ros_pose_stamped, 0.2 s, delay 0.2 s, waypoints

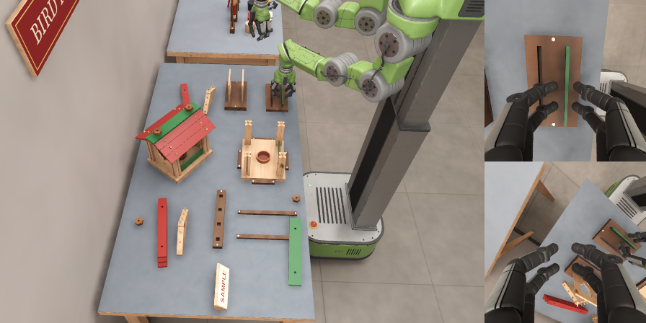R 470 -424 209, 0 0 -100, -62 78 0, 19, tips 18 -18 146, 18 18 146, -18 18 146, -18 -18 146. L 354 -219 47, 0 -14 -99, -100 -1 0, 23, tips 19 19 146, 18 -19 146, -18 -19 146, -18 19 146. Base. Camera 501 1160 1254, 1 -62 -78, -100 -4 1
right_pose: {position: {x: 0.4696, y: -0.4235, z: 0.2089}, orientation: {x: -0.330, y: 0.944, z: 0.001, w: 0.001}}
right_gripper: {position: 0.0193}
right_thumb: {thumb_x: 0.0184, thumb_y: -0.0177, thumb_z: 0.1462}
right_index: {index_x: 0.0184, index_y: 0.0176, index_z: 0.1463}
right_middle: {middle_x: -0.0184, middle_y: 0.0179, middle_z: 0.1464}
right_ring: {ring_x: -0.0184, ring_y: -0.0177, ring_z: 0.1463}
left_pose: {position: {x: 0.3538, y: -0.2190, z: 0.0474}, orientation: {x: 0.710, y: -0.701, z: 0.048, w: 0.048}}
left_gripper: {position: 0.0226}
left_thumb: {thumb_x: 0.0188, thumb_y: 0.0194, thumb_z: 0.1463}
left_index: {index_x: 0.0184, index_y: -0.0192, index_z: 0.1465}
left_middle: {middle_x: -0.0184, middle_y: -0.0189, middle_z: 0.1465}
left_ring: {ring_x: -0.0184, ring_y: 0.0192, ring_z: 0.1465}
base: {forward: 0.0000, left: 0.0000, turn_left: 0.000}

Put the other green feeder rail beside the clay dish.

right_pose: {position: {x: 0.4696, y: -0.4234, z: 0.2091}, orientation: {x: -0.331, y: 0.943, z: 0.000, w: 0.000}}
right_gripper: {position: 0.0189}
right_thumb: {thumb_x: 0.0184, thumb_y: -0.0178, thumb_z: 0.1462}
right_index: {index_x: 0.0184, index_y: 0.0179, index_z: 0.1462}
right_middle: {middle_x: -0.0184, middle_y: 0.0180, middle_z: 0.1464}
right_ring: {ring_x: -0.0184, ring_y: -0.0178, ring_z: 0.1463}
left_pose: {position: {x: 0.3538, y: -0.2190, z: 0.0314}, orientation: {x: 0.710, y: -0.701, z: 0.047, w: 0.046}}
left_gripper: {position: 0.0224}
left_thumb: {thumb_x: 0.0189, thumb_y: 0.0193, thumb_z: 0.1462}
left_index: {index_x: 0.0184, index_y: -0.0195, index_z: 0.1468}
left_middle: {middle_x: -0.0184, middle_y: -0.0190, middle_z: 0.1460}
left_ring: {ring_x: -0.0184, ring_y: 0.0195, ring_z: 0.1468}
base: {forward: -0.0001, left: 0.0005, turn_left: 0.000}
